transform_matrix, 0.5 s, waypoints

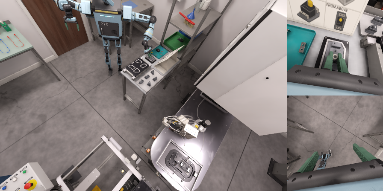R 279 -395 314, 28 0 -96, -1 -100 0, 110. L 366 599 43, 51 51 -70, 71 -70 0, 15. Base. Camera 1675 254 1337, -45 14 -88, 5 99 14
right matrix: 0.959 -0.007 0.284 0.279 -0.007 -1.000 -0.003 -0.395 0.284 0.001 -0.959 0.314; gripper: 0.110
left matrix: 0.491 0.709 0.506 0.366 0.496 -0.705 0.507 0.599 0.716 0.002 -0.698 0.043; gripper: 0.015
base: 0.000 0.000 0.000

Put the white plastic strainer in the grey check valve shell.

right matrix: 0.959 -0.007 0.284 0.279 -0.007 -1.000 -0.003 -0.394 0.284 0.001 -0.959 0.314
left matrix: 0.492 0.709 0.505 0.365 0.496 -0.705 0.507 0.599 0.716 0.001 -0.699 0.042; gripper: 0.030
